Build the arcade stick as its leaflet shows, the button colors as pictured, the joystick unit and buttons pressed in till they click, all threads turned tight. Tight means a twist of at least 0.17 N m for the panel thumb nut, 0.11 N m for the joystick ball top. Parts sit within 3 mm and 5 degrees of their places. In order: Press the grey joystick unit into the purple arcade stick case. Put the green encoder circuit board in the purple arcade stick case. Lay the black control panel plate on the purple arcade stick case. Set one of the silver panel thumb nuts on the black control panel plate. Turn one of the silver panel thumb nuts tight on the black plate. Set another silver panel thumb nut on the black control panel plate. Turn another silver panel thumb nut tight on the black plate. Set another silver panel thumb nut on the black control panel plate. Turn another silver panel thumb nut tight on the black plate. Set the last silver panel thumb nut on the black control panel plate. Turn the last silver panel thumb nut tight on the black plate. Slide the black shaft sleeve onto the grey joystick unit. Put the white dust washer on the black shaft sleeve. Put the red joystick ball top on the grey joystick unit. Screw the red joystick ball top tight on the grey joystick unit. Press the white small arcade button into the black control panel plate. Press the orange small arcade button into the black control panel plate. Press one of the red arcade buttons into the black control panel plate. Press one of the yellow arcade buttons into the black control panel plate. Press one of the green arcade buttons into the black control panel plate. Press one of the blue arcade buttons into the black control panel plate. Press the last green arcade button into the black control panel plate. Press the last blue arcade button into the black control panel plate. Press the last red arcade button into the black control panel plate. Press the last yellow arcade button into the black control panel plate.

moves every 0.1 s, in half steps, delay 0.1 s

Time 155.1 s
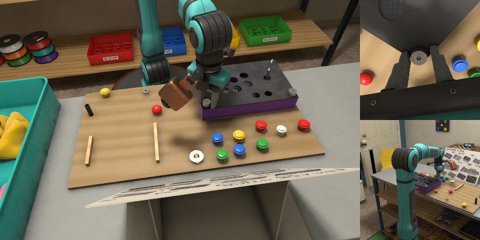C548 R510632381499600500593501463033

R499502499501350499500
R500502497500350500500
R500502497500350500500
R500502497501350499500
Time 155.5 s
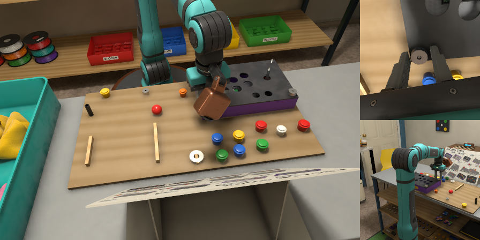C548 R510632381499600500590500543033

R499502499501350499500
R497502497501348499500
R497502497501348499500
R498502496501350499500
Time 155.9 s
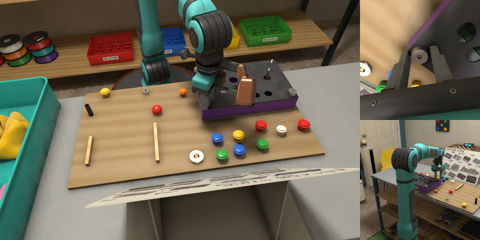C548 R510632382500600500529500596033

R500502497501350499500
R500502497501350499500
R500502497500350500500
R500502497500350500500
